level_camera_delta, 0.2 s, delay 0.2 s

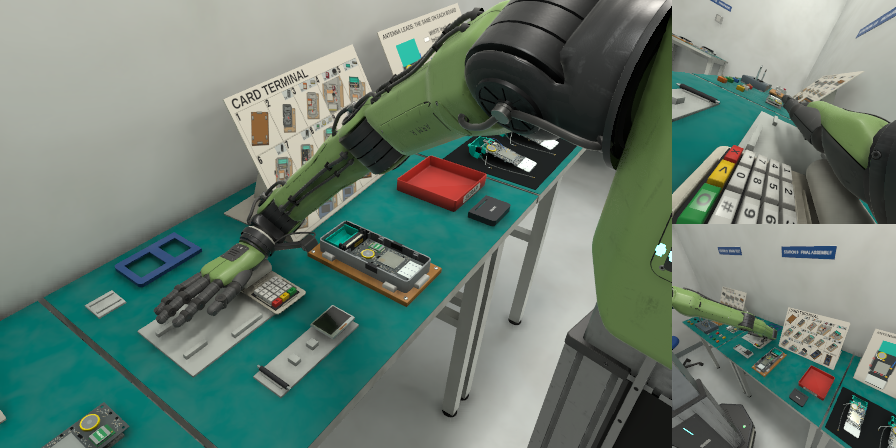R -189 634 620, -21 86 -46, -63 -48 -61, 28, tips 55 104 74, 26 140 101, 5 153 102, -18 144 97. Base. Camera 1443, 0 57 82, 100 0 0

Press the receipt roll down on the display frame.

R500505499499500501501t500500500i500503496m500500500r500500500 B500500500
